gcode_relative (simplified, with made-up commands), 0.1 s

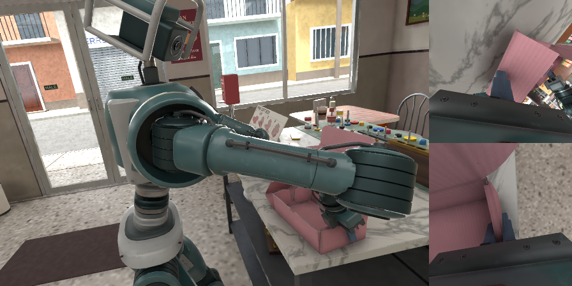R 484 -189 29, 40 2 -91, 4 -100 0, 9. L 438 119 58, 3 -65 -76, 22 -74 64, 0. Base. Camera 14 -673 530, 22 93 -30, 96 -26 -11

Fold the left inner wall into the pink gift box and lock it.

T1 G91 G1 X0.0 Y0.0 Z0.0 A0.0 B0.0 C0.0 S0.1
T2 G91 G1 X-0.2 Y-0.2 Z0.9 A-0.1 B-0.1 C0.0 S0.1
